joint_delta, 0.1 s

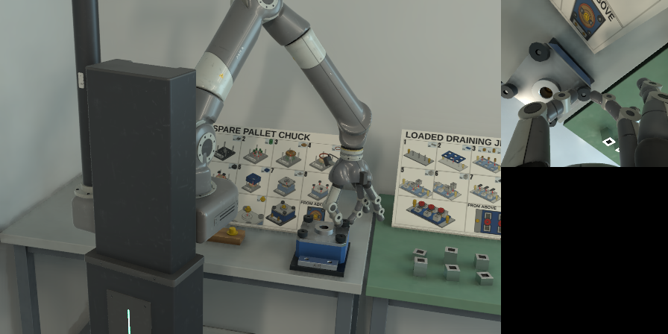R joints 5 37 -34 115 22 44 -39, 462 -267 847, 0 0 -100, 84 -54 0, 21, tips 0 -24 175, 30 99 174, 0 20 177, -30 99 175. Torso joints 742. Base. Camera -1125 -732 1575, 85 41 -34, 44 -90 3

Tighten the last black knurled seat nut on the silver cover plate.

R463516455498538521611484t500527488i500495502m500460478r500498501 B500500500
